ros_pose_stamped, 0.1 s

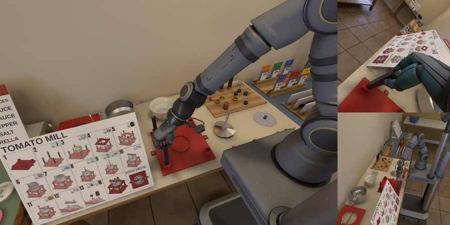R 262 362 940, 0 0 -100, 0 100 0, 5, tips 13 27 104, 13 50 105, 6 38 52. Base. Camera -64 422 1409, 71 -18 -68, -31 -95 -6
pose: {position: {x: 0.2619, y: 0.3625, z: 0.9397}, orientation: {x: 0.001, y: 1.000, z: 0.001, w: 0.001}}
gripper: {position: 0.0049}
thumb: {thumb_x: 0.0134, thumb_y: 0.0267, thumb_z: 0.1045}
index: {index_x: 0.0133, index_y: 0.0503, index_z: 0.1052}
middle: {middle_x: 0.0058, middle_y: 0.0380, middle_z: 0.0522}
base: {forward: 0.0000, left: 0.0000, turn_left: 0.000}

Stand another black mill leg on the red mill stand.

pose: {position: {x: 0.2631, y: 0.3624, z: 0.9387}, orientation: {x: 0.001, y: 1.000, z: -0.002, w: -0.001}}
gripper: {position: 0.0000}
thumb: {thumb_x: 0.0147, thumb_y: 0.0378, thumb_z: 0.1014}
index: {index_x: 0.0148, index_y: 0.0404, index_z: 0.1019}
middle: {middle_x: 0.0058, middle_y: 0.0381, middle_z: 0.0521}
base: {forward: 0.0001, left: 0.0000, turn_left: 0.000}
